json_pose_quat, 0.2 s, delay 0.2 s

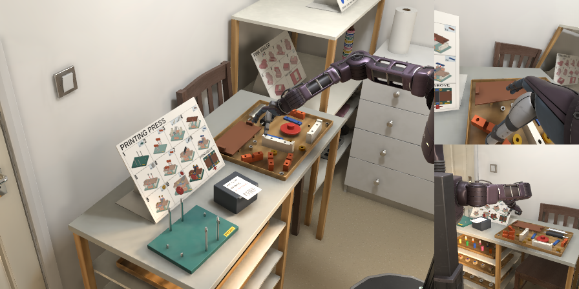R 657 -277 158, 36 23 -90, 52 -86 -1, 81, tips 13 -11 103, 20 89 104, 5 90 105, -8 34 56, -18 33 50. Base. Camera 526 1367 1153, 15 -82 -55, -98 -18 0
{"arm": {"position": [0.657, -0.277, 0.158], "rotation": [0.062, -0.940, -0.261, -0.211], "gripper": 0.081, "thumb": [0.013, -0.011, 0.103], "index": [0.020, 0.089, 0.104], "middle": [0.005, 0.090, 0.105], "ring": [-0.008, 0.034, 0.056], "little": [-0.018, 0.033, 0.050]}, "base": [0.000, 0.000, 0.000]}

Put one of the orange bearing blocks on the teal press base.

{"arm": {"position": [0.666, -0.280, 0.130], "rotation": [0.060, -0.941, -0.261, -0.209], "gripper": 0.063, "thumb": [0.013, 0.002, 0.104], "index": [0.020, 0.074, 0.105], "middle": [0.005, 0.077, 0.105]}}
